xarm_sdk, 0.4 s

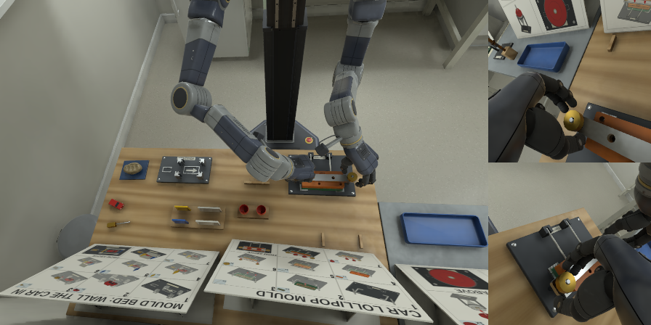R 458 38 890, 0 0 -100, -46 89 0, 38, tips 15 20 125, 24 74 126, 6 73 126, -10 40 66, -21 39 60. L 459 211 891, 1 0 -100, -67 -74 -1, 38, tips 15 -20 125, 24 -73 125, 6 -73 125, -10 -40 66, -22 -39 59. Base. Camera 805 -30 1647, -45 -12 -88, -7 99 -10
right.set_servo_cartesian([458.4, 38.5, 890.1, 179.8, 0.0, -152.4])
right.set_gripper_position(339)
right.move_thumb(14.9, 20.1, 124.6)
right.move_index(23.6, 73.6, 125.7)
right.move_middle(6.4, 73.0, 125.8)
right.move_ring(-9.8, 40.2, 66.4)
right.move_little(-20.9, 39.0, 59.9)
left.set_servo_cartesian([459.1, 211.1, 890.6, -179.7, -0.3, -42.3])
left.set_gripper_position(337)
left.move_thumb(15.1, -20.3, 124.5)
left.move_index(23.6, -73.4, 125.3)
left.move_middle(6.4, -73.5, 125.2)
left.move_ring(-10.1, -40.0, 66.4)
left.move_little(-21.7, -38.7, 59.3)
base.move(0.0, 0.0, 0.0)

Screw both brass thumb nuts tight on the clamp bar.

right.set_servo_cartesian([458.7, 38.3, 890.0, 179.8, 0.0, -152.5])
right.set_gripper_position(238)
right.move_thumb(14.9, 25.3, 123.6)
right.move_index(23.6, 67.7, 124.8)
right.move_middle(6.4, 68.2, 124.9)
right.move_ring(-9.8, 40.2, 65.4)
right.move_little(-21.4, 39.7, 59.3)
left.set_servo_cartesian([459.1, 211.0, 890.6, -179.7, -0.3, -42.3])
left.set_gripper_position(151)
left.move_thumb(15.1, -29.5, 124.5)
left.move_index(23.6, -64.5, 125.4)
left.move_middle(6.4, -65.0, 125.2)
left.move_ring(-10.2, -40.1, 66.8)
left.move_little(-21.4, -38.7, 59.2)
base.move(-0.1, 0.1, 0.0)
